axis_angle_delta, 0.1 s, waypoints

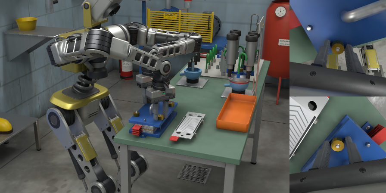R 411 -38 60, 0 0 -100, -36 -93 0, 33. L 269 77 60, 0 0 -100, -27 -96 0, 33. Base. Camera 1244 -1232 708, -57 74 -36, 80 61 0

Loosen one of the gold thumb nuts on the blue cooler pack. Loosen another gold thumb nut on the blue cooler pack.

right position: 0.0 0.0 0.0; rotation: -0.01 0.00 -1.00 54.9
left position: 0.0 0.0 0.0; rotation: 0.00 0.00 -1.00 55.1
base: 0.0 0.0 0.0
